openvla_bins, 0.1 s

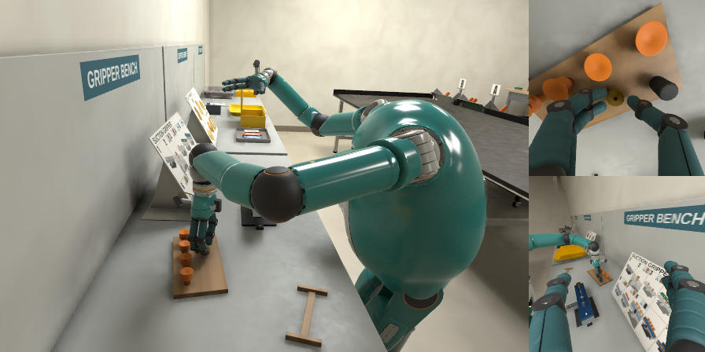R -76 -317 1288, -41 42 -81, -91 -22 35, 126, tips 0 -75 146, 12 74 147, -12 74 147. L -154 178 921, -5 94 34, 28 -31 91, 28, tips 0 23 146, 12 -22 146, -12 -22 147. Base. Camera 536, 5 -94 -35

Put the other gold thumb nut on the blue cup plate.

128 128 128 128 128 128 255 128 128 128 128 128 128 128 128 128 128 129 128 128 128 128 56 128 128 128 128 128 128 128 128 128 128 128 128
